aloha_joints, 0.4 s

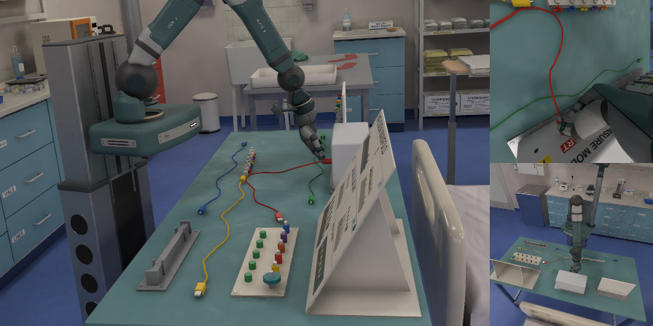R joints -34 34 119 7 -98, 484 245 72, 63 -29 -72, -36 71 -60, 7, tips 21 32 123, 16 64 126, 6 45 63. Torso joints 699. Base. Camera 1035 -1272 554, -45 85 -29, 89 44 -8
[-0.598, 0.592, 2.069, 0.128, -1.712, 0.07, 0.021, 0.032, 0.123, 0.016, 0.064, 0.126, 0.006, 0.045, 0.063, 0.699, 0.000, 0.000, 0.000]

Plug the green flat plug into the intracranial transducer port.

[-0.748, 0.585, 2.083, -0.012, -1.496, 0.24, 0.015, 0.020, 0.124, 0.016, 0.074, 0.125, 0.006, 0.043, 0.073, 0.699, 0.000, 0.000, 0.001]
